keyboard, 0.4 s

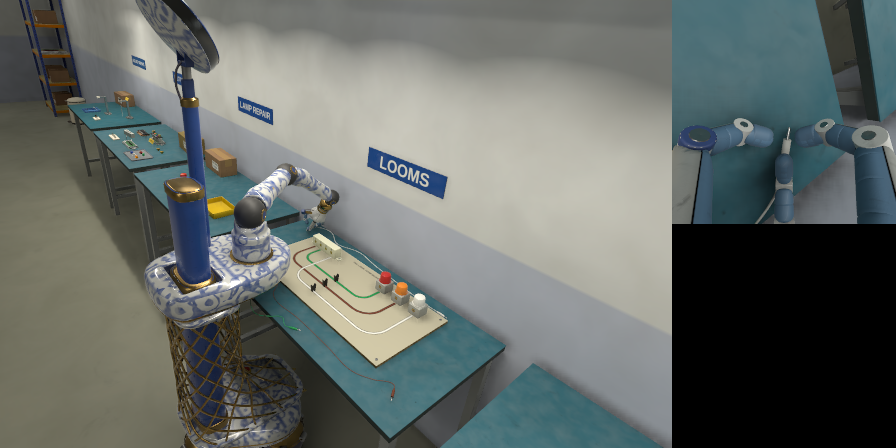R -80 1005 1895, -44 84 33, 20 -26 94, 24, tips 0 -20 133, 17 10 133, -17 10 133. Base. Camera 1022, 3 46 89, 100 -6 0

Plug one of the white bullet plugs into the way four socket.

> d12 r1 w14 z2
